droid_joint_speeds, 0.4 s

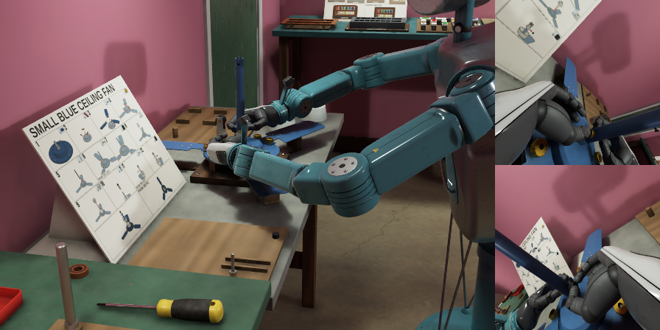R joints 89 38 -86 90 64 -2 102, 680 -13 103, 1 99 -11, 99 -3 -16, 2, tips 17 34 107, 19 57 108, 7 45 62. L joints 80 36 -72 81 134 -15 38, 696 35 99, -2 -100 4, -94 3 34, 16, tips 15 -31 124, 24 -63 125, 7 -62 125. Torso joints 97. Base. Camera 288 1520 616, 22 -91 -36, -97 -23 -2

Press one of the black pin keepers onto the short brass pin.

[-0.02, -0.01, 0.03, 0.00, -0.01, -0.02, -0.01, 1.00, 0.000, 0.000, 0.000, 0.000, 0.000, 0.000, 0.000, 0.000, 0.000, 0.01, 0.00, -0.01, 0.00, 0.00, 0.01, 0.01, 0.82, 0.000, 0.002, 0.002, 0.000, 0.000, 0.000, 0.000, 0.000, 0.000, 0.000, 0.000, 0.000, 0.000]
